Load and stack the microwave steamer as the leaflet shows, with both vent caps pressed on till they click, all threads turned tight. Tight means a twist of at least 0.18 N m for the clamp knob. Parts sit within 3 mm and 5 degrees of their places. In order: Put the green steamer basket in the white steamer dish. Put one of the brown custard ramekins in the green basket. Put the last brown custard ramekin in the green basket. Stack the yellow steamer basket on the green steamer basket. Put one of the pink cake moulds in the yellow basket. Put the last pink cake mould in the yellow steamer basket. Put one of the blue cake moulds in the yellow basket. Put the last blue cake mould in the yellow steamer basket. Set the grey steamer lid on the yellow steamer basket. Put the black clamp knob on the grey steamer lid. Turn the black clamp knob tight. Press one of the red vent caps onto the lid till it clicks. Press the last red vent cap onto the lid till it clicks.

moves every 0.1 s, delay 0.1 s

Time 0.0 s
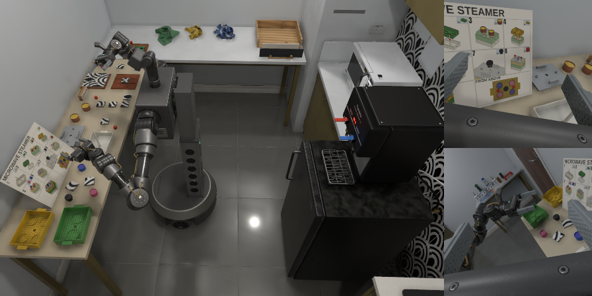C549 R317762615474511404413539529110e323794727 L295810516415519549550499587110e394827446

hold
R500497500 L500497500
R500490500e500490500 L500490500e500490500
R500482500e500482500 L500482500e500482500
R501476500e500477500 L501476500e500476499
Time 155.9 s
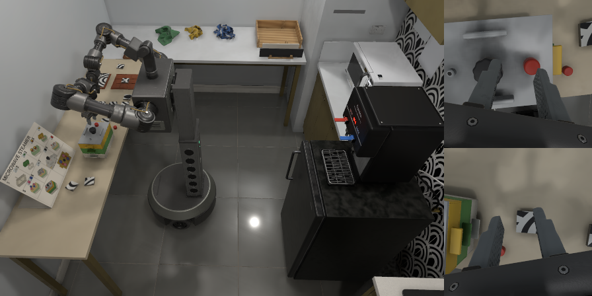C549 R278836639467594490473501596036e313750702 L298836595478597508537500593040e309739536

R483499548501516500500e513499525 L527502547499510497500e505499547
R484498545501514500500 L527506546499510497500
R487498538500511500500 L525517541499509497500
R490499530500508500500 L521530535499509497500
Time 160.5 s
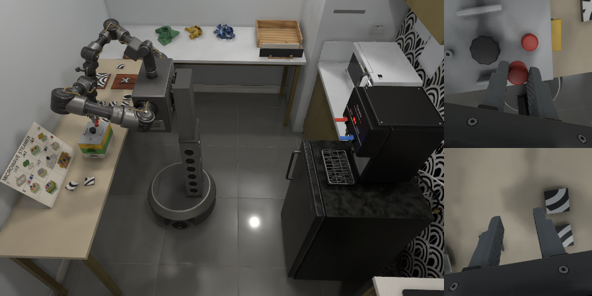C549 R270836663466594499497500600036e319751714 L300833584487599506537500593023e308742523

L488498454500494500500
L488509457500495500500e507506461
L491521467499496500500e502513474
L495526483
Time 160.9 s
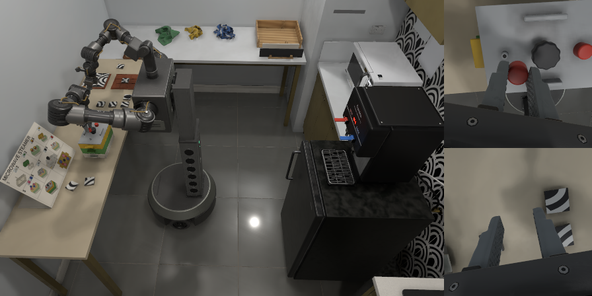C549 R270836662466594499497500600036e319752714 L296836566487599505530500595023e310745507

L498523496
L499511501
hold
L501499500
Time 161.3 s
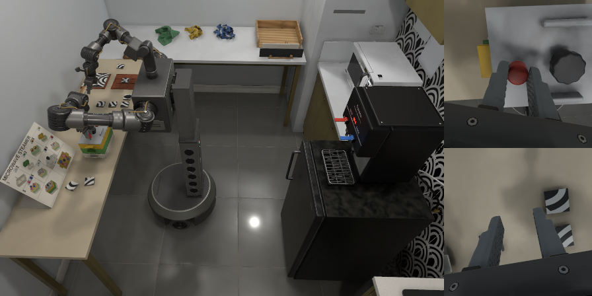C549 R270836663466594499497500600036e319751714 L295842565487599504529500596023e309749507

hold
hold
L499504501
L499508501
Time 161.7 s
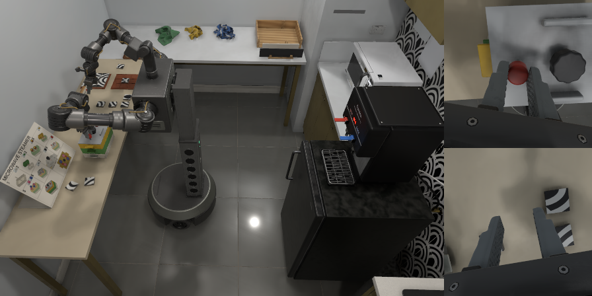C549 R270836663466594499497500600036e319751714 L295842565487599504530500596023e309750507

L500510500
L500509500
L500508500
L500507500
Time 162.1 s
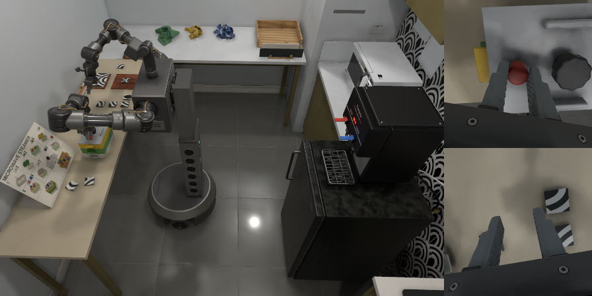C549 R270836663466594499497500600036e319752714 L295846565487599504530500596023e308753507

hold
hold
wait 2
L500504499
L500508499
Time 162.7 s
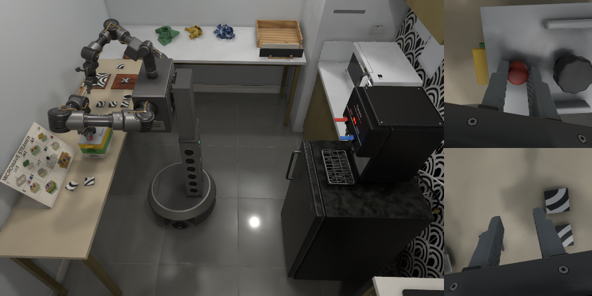C549 R270836663466594499497500600036e319751714 L295847565487599504530500596023e307754507

L501511499
L500513500
L500514500
hold
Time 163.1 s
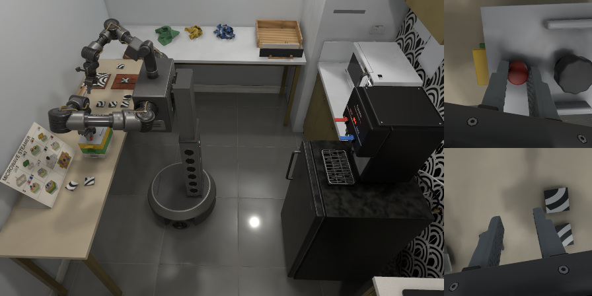C549 R270835663466594499497500600036e319752714 L295848565485599504529501596023e307754508

hold
hold
L500504500
L500499500
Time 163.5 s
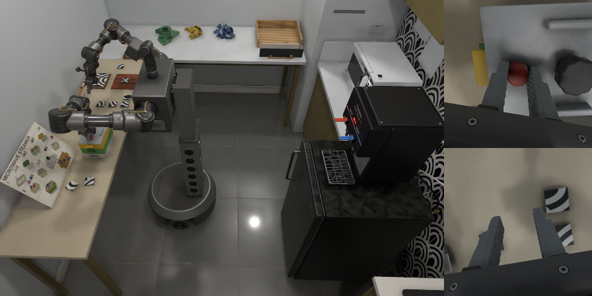C549 R270836663466594499497500600036e319752714 L295848565486599504530500596023e307755507

L501498500
hold
hold
hold
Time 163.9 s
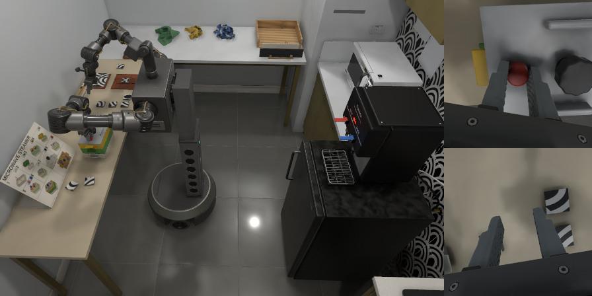C549 R270836663466594499497500600036e319751714 L295848565486599504530500596023e307754507

hold
L500498500501500500513
hold
hold
hold
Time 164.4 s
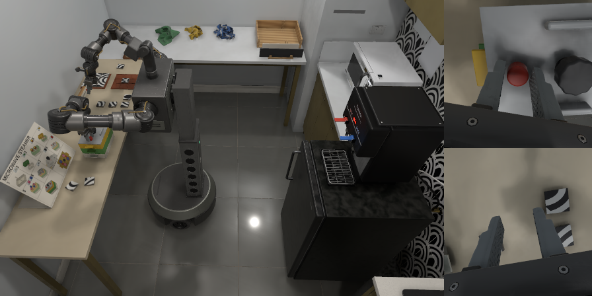C549 R270836663466594499497500600036e319751714 L295848565486599505530499596036e307754507

L501498500
L502485499
L505470498e509475497
L515462496e514467494
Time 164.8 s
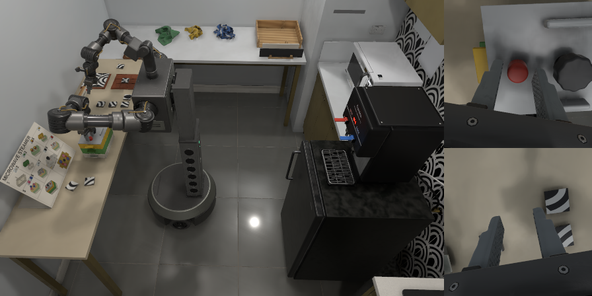C549 R270836663466594499497500600036e319751714 L295844565487599505530499596036e309749506

L525460493500500500534
L532463490
L533467489
L529473489
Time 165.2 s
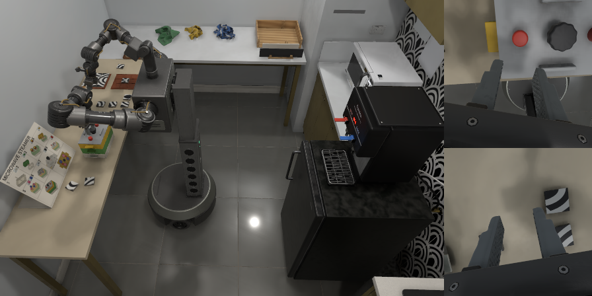C549 R270836663466594499497500600036e319751714 L306827562486599505530499596049e317736501

L523480492
L514489496
hold
hold
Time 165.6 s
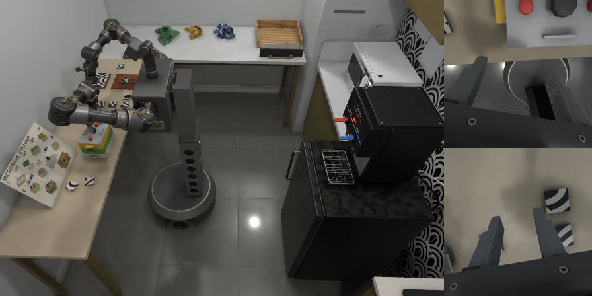C549 R270836663466594499497500600036e319751714 L314820559486599505529500596070e321731498

hold
hold
hold
hold
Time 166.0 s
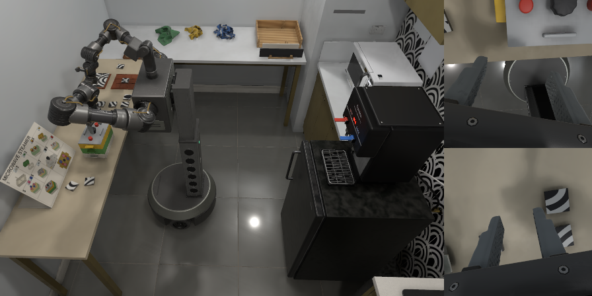C549 R270836663466594499497500600036e319751714 L314820559486599505529500596070e321731498

hold
hold
hold
hold
